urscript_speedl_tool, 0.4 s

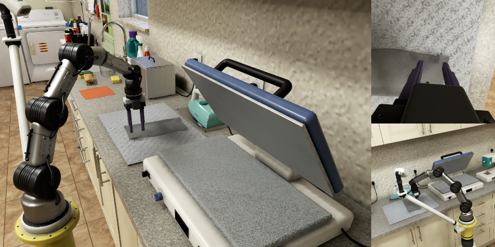R -203 550 1091, 2 100 -6, -93 0 -37, 38. Camera 1509, 0 43 90, 100 0 0

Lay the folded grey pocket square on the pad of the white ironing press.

speedl(in_tool([-0.075, 0.015, -0.038, 0.00, 0.63, 0.00]), a=5)
rq_move(135)
